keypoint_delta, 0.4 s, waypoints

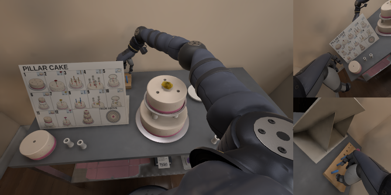R -119 479 606, 0 100 0, -96 0 -27, 17, tips 15 24 124, 16 70 125, 6 43 74, -10 40 66, -21 39 59. L -441 255 99, 1 100 -1, -2 -1 -100, 47, tips 15 -5 124, 15 -89 125, 6 -44 74, -9 -40 66, -21 -39 59. Base. Head -35 49. Camera 585, 0 75 66, 100 0 0

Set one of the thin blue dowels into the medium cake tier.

R499531501490501497510501503t500508500i500493500m500500500r500500500l500500500 L500500500500500505500500496t500500500m500500500r500500500l499500501 B500500500
